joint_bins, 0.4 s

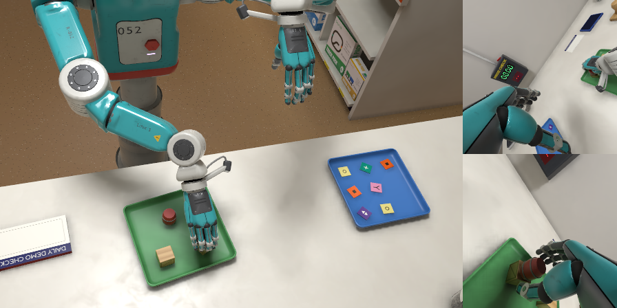R joints 77 -3 -85 51 29 -57 67, 490 52 49, 21 1 -98, 98 6 21, 43, tips 10 5 82, 14 58 83, 3 57 83, -8 58 80, -18 59 72. L joints 112 54 -68 100 80 -98 43, 371 188 291, 0 0 -100, -100 0 0, 63, tips 10 8 81, 14 -69 82, 3 -70 83, -8 -70 80, -19 -69 68. Torso joints 406. Camera 857 -91 821, -55 24 -80, 26 96 11

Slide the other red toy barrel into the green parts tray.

128 128 128 128 128 128 128 126 128 133 128 128 122 128 128 123 128 128 123 128 128 123 128 128 128 128 128 128 128 128 255 128 128 128 128 128 128 128 128 128 128 128 128 128 128 128 128
